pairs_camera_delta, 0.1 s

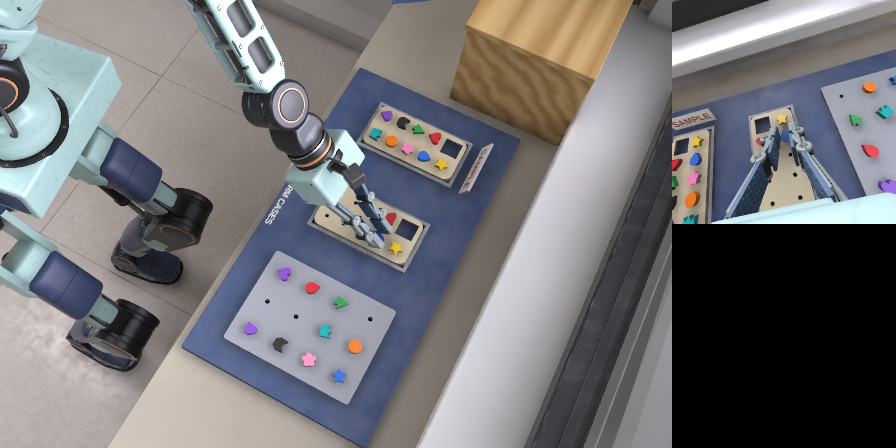R 62 10 1141, 50 59 63, -48 80 -37, 16. Camera 1098, 2 -41 -91

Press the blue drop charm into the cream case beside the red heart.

position x=+0 y=+2 z=+3 rotation rx=-0.1 ry=+0.0 rz=+0.0 grip=-16
